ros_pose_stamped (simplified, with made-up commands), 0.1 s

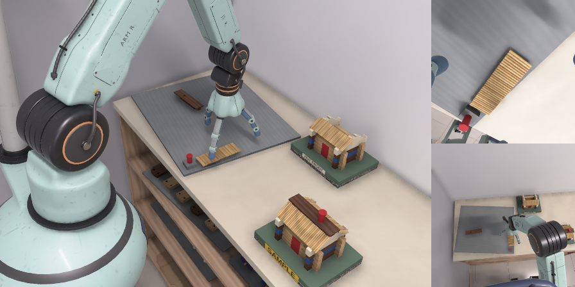R 421 123 74, 1 5 -100, 6 -100 -5, 142, tips 0 -76 147, 78 45 143, -78 45 143. Base. Camera -150 -672 828, 44 65 -63, 83 -56 0
pose: {position: {x: 0.4210, y: 0.1231, z: 0.0742}, orientation: {x: -0.999, y: -0.032, z: -0.004, w: 0.025}}
gripper: {position: 0.1421}
thumb: {thumb_x: 0.0000, thumb_y: -0.0758, thumb_z: 0.1468}
index: {index_x: 0.0780, index_y: 0.0452, index_z: 0.1426}
middle: {middle_x: -0.0783, middle_y: 0.0450, middle_z: 0.1429}
base: {forward: 0.0000, left: 0.0000, turn_left: 0.000}

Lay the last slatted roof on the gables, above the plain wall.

pose: {position: {x: 0.4045, y: 0.1392, z: 0.0571}, orientation: {x: -1.000, y: 0.008, z: 0.001, w: 0.027}}
thumb: {thumb_x: 0.0000, thumb_y: -0.0758, thumb_z: 0.1464}
index: {index_x: 0.0788, index_y: 0.0449, index_z: 0.1424}
middle: {middle_x: -0.0782, middle_y: 0.0450, middle_z: 0.1430}
